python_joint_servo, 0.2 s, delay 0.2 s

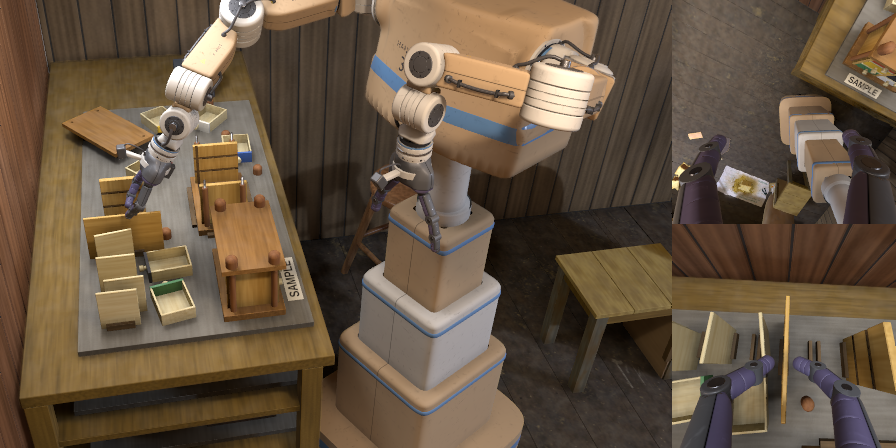R joints 87 21 -120 52 -50 -12 -115, 607 -362 145, 44 -24 -86, -47 -88 0, 20, tips 0 -19 146, 0 18 147. L joints 115 26 -100 110 -84 21 -97, 360 196 322, 0 0 -100, 0 -100 0, 126, tips 0 75 146, 0 -74 147. Torso joints 651. Base. Camera 1243 956 1205, -54 -58 -61, -75 66 4
right.servo_j([1.519, 0.364, -2.093, 0.912, -0.873, -0.205, -2.015])
right.gripper.move(0.020)
right.move_thumb(0.000, -0.019, 0.146)
right.move_index(0.000, 0.018, 0.147)
left.servo_j([2.005, 0.461, -1.741, 1.922, -1.462, 0.368, -1.692])
left.gripper.move(0.126)
left.move_thumb(0.000, 0.075, 0.146)
left.move_index(0.000, -0.074, 0.147)
torso.move(0.651)
base.move(0.000, 0.000, 0.000)

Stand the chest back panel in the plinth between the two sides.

right.servo_j([1.521, 0.373, -2.093, 0.922, -0.871, -0.208, -2.016])
